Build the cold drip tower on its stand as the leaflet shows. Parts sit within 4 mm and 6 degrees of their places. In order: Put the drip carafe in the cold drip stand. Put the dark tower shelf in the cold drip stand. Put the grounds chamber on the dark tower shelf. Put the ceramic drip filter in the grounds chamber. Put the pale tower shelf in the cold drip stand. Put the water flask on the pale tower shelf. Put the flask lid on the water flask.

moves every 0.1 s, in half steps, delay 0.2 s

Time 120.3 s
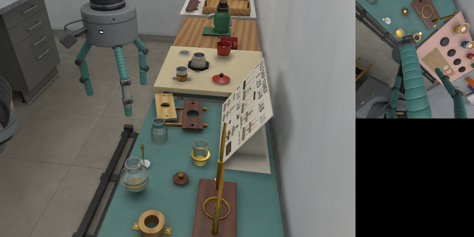C538 R465591388500600500599500484128e411507366

hold
B501500498
B504500492
B508500483
B511500474
B515500466
B519501458
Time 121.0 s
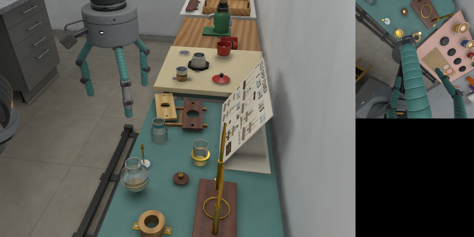C538 R467591386500600500598500480128e412507367

B524502451
B527503445
B530504438
B533506433
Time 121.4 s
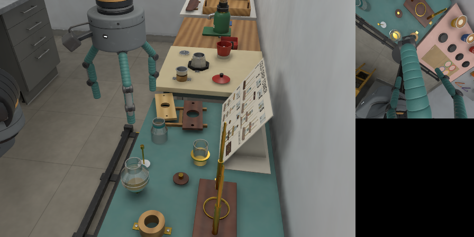C538 R471591381500600500595500468128e414507370

B536509428
B538511424
B540513421
B540517419
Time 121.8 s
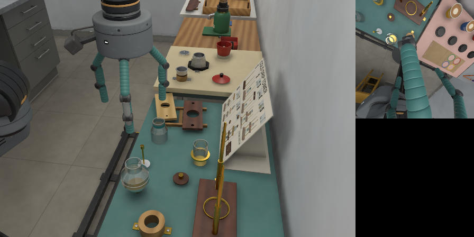C538 R474591374500600500586500449128e415507375

B539520417
B539522416
B537524417
B535526418
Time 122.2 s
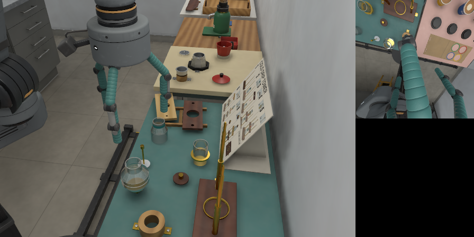C538 R471591367500600500571500429128e415507382

B532527421
B529528424
B525528428
B521527432
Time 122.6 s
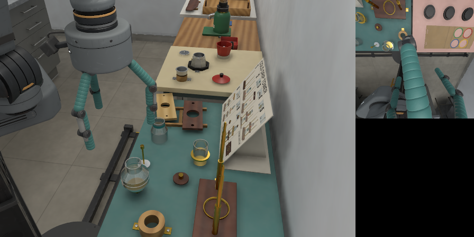C538 R462591361500600500549500413128e411507390

B518525437
B515522443
B512520450
B509518458
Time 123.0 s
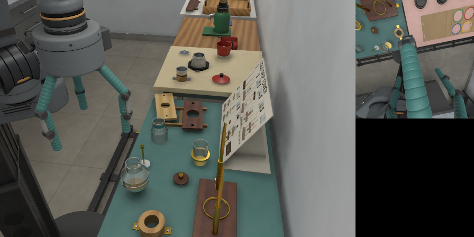C538 R451591359500600500532500405128e407507397

B507515466
B506511474
B504507482
B501504490
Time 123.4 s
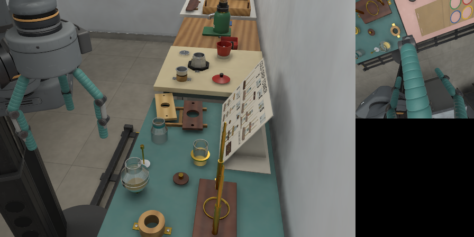C538 R443591359501600500521500402128e404507401

hold
hold
hold
hold
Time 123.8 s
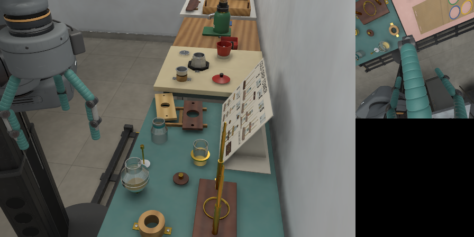C538 R442591358500600500520500402128e403507402

hold
hold
hold
hold
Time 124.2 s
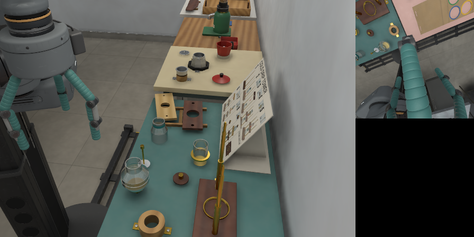C538 R442591358500600500520500402128e403507402

R506510516
R510520536500500500460
R516530558500498500460
R523540576500494500460
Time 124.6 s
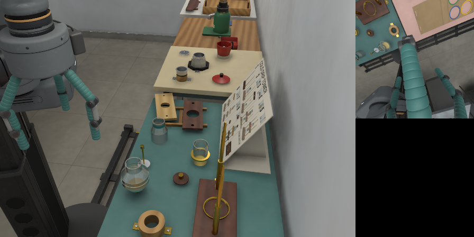C538 R443592360500600500520500402128e403507403

R525546586500488500460
R527548588500482500462
R527550588502478500500
R527550590502476500500e510500502
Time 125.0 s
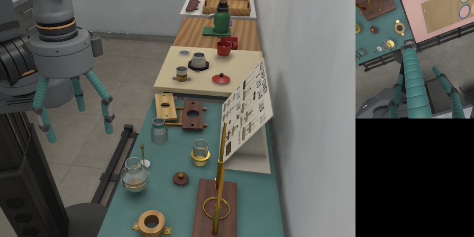C538 R448601377500600499526499403105e402506410

R527550590502474500500e514500490
R525550588502472500500e526500488
R525550588502470500500e538502492
R527550588502468498500e550504498
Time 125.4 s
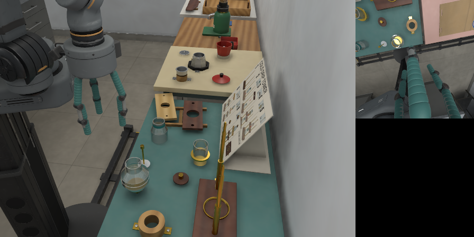C538 R453612396499600499543499410080e407506409

R527550590502466498500e558508510
R527552588504466500500e564514520
R527552588504466500500e568522532
R529552588504466498500e568524542
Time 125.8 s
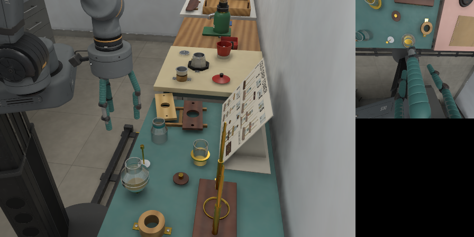C538 R459623415500600498564499423080e420508412

R529552590504466498500e564524552
R529554590502466500500
R529554590502468500500
R529554588502468498500
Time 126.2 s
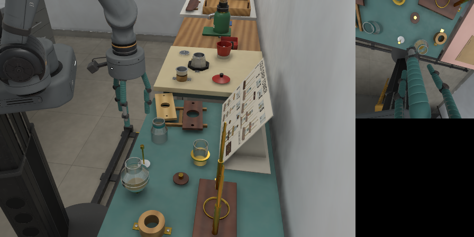C538 R465636436499600499583500444080e435514423

R529552588502468498500
R529552588502470500500
R529554588502474500500
R529556588502476498500
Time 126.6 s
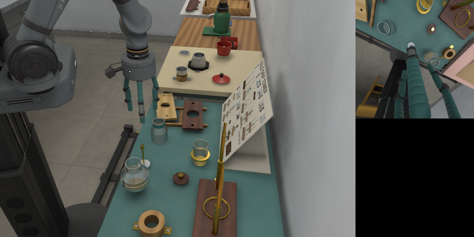C538 R471648455499600499593500464080e448522439

R527558586502478498500
R525560582502480500500e534558568
R525562574502486500500e528560560
R520560562502492498500
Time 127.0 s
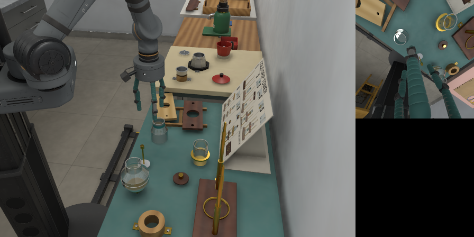C538 R476661474499600499598501480080e458534456

R514550542
R508540522
R504522508
hold
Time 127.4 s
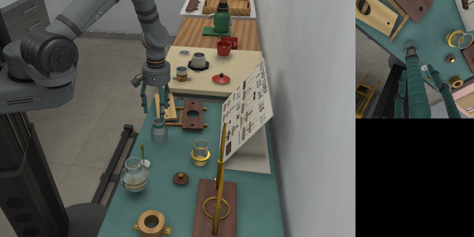C538 R479672484500600499599500484080e462545465

hold
hold
hold
R498506506
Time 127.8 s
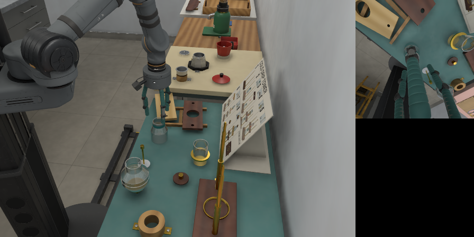C538 R479673484500600500599500484080e462545465

R494514512
R496528510
R498540504
R500542500
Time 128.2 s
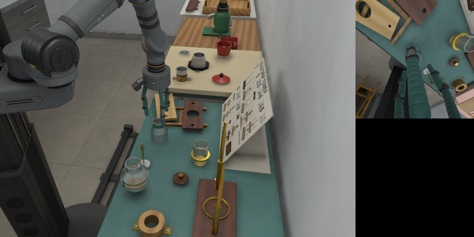C538 R478677486500600500599500484080e463548468

R500538500
R500522500
hold
R500500500
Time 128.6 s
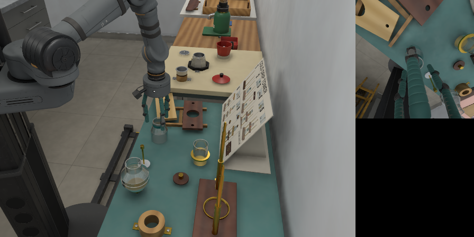C538 R478683486500600500599500484080e465554470

R500500500500500500462
hold
R500500500
hold
hold
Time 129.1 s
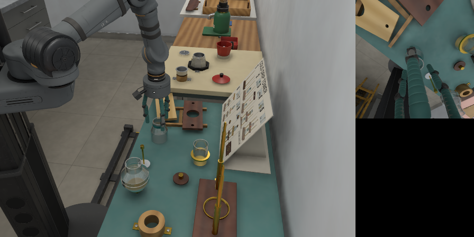C538 R478683486500600500599500484067e465554470

hold
hold
hold
hold
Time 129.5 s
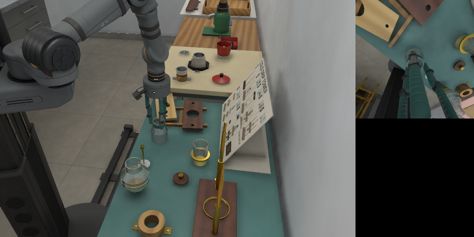C538 R478683486500600500599500484048e465554470

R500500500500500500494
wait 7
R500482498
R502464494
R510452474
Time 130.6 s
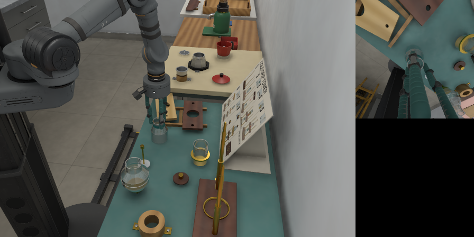C538 R479681486500600500599500484047e464553469

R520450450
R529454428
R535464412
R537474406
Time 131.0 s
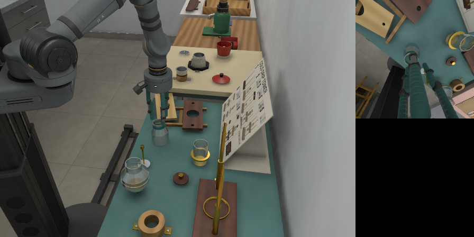C538 R482672476500600500599500484049e465544460

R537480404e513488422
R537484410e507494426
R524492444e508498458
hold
